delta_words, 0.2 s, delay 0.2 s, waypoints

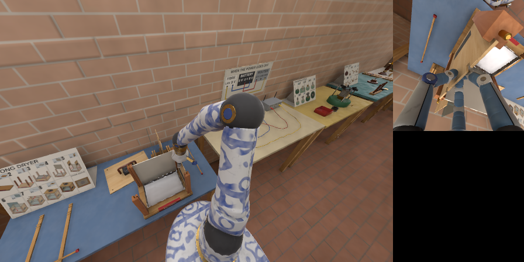R -97 653 452, -11 97 22, -88 0 -47, 0, tips 0 -9 146, 5 4 146, -5 4 145. Base. Camera 1616, 0 67 74, 100 0 0

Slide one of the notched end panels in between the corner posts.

R down 6 cw 1 open 17t500515491i483489486m517490487 B500500500
